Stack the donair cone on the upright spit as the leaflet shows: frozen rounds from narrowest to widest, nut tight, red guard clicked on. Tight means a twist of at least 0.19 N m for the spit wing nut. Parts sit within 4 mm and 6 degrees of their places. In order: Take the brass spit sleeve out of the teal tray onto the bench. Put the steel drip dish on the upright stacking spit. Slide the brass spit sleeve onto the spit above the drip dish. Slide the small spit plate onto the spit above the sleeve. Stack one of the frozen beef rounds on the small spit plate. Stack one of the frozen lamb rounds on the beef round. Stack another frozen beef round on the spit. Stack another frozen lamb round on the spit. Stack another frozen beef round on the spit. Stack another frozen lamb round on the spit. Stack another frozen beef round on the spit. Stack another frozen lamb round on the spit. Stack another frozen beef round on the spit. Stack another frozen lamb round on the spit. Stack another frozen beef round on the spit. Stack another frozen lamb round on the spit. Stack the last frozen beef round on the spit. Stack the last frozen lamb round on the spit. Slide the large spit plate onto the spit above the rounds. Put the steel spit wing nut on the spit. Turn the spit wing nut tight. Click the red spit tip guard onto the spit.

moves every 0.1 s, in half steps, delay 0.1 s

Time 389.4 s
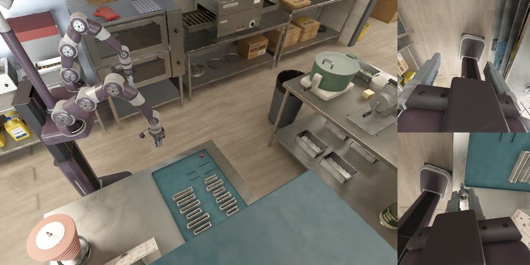C548 R436785478500600501573500432021e398670473 L380748578499600500530500405094e336639565

B470482518
B477487513
B486492508
B494497504
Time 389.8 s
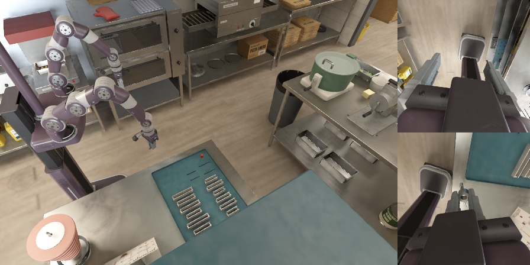C548 R429785474500600501576500435021e392670468 L369747572499600500534500406094e325638558

hold
hold
hold
hold
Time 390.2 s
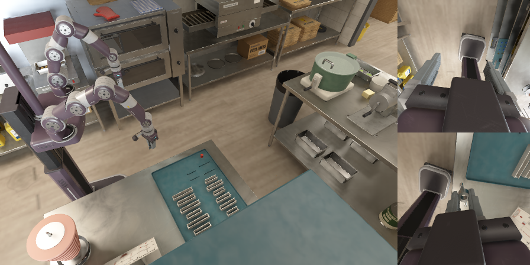C548 R429785475500600500576500435021e391670468 L369748574499600500534500406094e325639558

hold
hold
hold
hold
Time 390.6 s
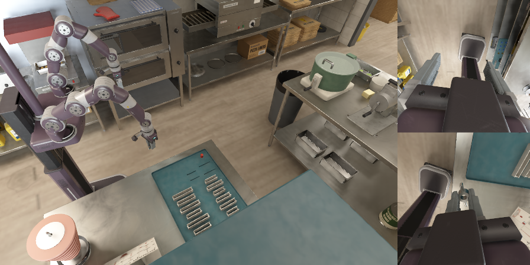C548 R429785475500600501576500435021e391670468 L368748573499600500534500406094e325638558

R490490468500508500500
R480482431500518500500
R472478408500524500500
R470476400500524500500
